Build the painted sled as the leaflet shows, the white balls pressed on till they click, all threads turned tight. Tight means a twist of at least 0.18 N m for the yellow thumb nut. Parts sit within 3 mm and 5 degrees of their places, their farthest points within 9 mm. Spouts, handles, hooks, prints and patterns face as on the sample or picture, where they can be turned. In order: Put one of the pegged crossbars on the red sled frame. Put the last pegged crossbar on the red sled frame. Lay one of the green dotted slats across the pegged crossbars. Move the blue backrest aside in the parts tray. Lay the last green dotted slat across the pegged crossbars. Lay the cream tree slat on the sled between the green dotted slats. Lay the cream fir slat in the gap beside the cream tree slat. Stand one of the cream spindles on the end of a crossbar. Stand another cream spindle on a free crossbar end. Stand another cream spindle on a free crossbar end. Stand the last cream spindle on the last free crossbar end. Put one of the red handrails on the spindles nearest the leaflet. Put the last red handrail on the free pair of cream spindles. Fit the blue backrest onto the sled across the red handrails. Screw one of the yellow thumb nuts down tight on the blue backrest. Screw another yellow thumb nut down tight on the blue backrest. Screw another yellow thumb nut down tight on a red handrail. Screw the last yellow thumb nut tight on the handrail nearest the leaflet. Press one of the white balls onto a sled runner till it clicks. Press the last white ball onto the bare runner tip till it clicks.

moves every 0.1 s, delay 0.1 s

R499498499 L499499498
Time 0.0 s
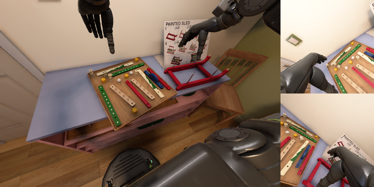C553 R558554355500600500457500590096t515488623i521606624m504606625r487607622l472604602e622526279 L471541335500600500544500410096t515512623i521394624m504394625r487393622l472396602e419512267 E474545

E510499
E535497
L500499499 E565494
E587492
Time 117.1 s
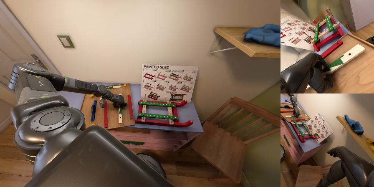C549 R648562273500600500464500593096t515488623i521606624m504606625r487607622l472604602e629561200 L457661354500600500401500486011t517472607i518436608m507456564r490459558l479459552e392558318 E534549

L509445498500513500500r499499499
L516443498500523500500
L526449497499530500500
L534458496499532500500
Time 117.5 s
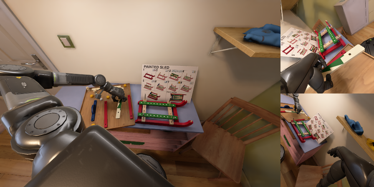C549 R648562273500600500464500593096t515488623i521606624m504606625r487607622l472604602e629561201 L461639354500600501400500503011t517472607i517436608m507455563r490458557l478459551e387554312 E534549

L542470495499532500500
L545481494500532500500e536501539
L546492493500532500500e544499541
L546497493500531500500
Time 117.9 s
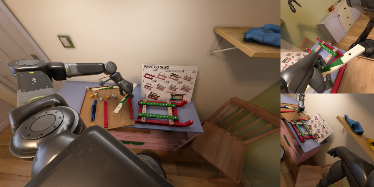C549 R648562273500600500464500593096t515488623i521606624m504606625r487607622l472604602e629561200 L477627351500600500412500547011t517472607i517436608m507455563r490458556l478459551e397555324 E534549

L545503492499531500500
L545504493499531500500
L546506493500532500500
L547506492500532500500e568505523
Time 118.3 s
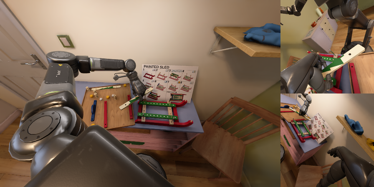C549 R648562273500600500464500593096t515488623i521606624m504606625r487607622l472604602e628561200 L495627349500600499442500581011t517472607i517436608m507455563r490458556l478459551e419556339 E534549

L549509492500532500500e572507517
L551511492501531499500e573509510
L548519492501528499500e572514503
L542524493500525500500e568517496
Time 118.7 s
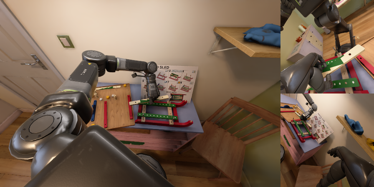C549 R648563273500600500464500593096t515488623i521606624m504606625r487607622l472604602e628561200 L516631346499600500484500599011t517472607i518436608m507455563r490458556l478459551e448559346 E534549

L527528495500517500500e549518493
L512527497501508500500
L502520499
L499512500
